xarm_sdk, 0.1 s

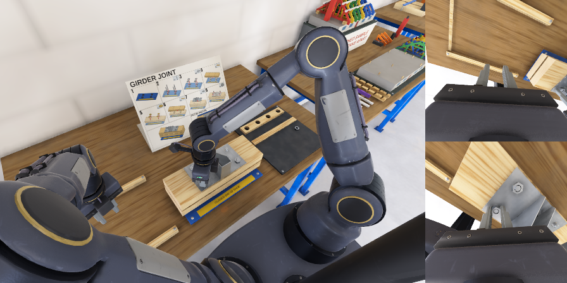R 370 38 109, 0 0 -100, 76 -65 0, 18. L 376 326 171, 0 0 -100, 35 -94 0, 29. Base. Camera 33 234 760, 54 -36 -76, -52 -85 3
right.set_servo_cartesian([369.7, 38.2, 108.8, -180.0, 0.2, 49.6])
right.set_gripper_position(140)
left.set_servo_cartesian([376.4, 326.2, 171.2, 179.9, 0.1, 20.2])
left.set_gripper_position(224)
base.move(0.0, 0.0, 0.0)

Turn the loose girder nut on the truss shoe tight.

right.set_servo_cartesian([369.6, 38.3, 108.7, -180.0, 0.2, 46.6])
right.set_gripper_position(1)
left.set_servo_cartesian([376.3, 326.3, 171.2, 179.9, 0.0, 20.2])
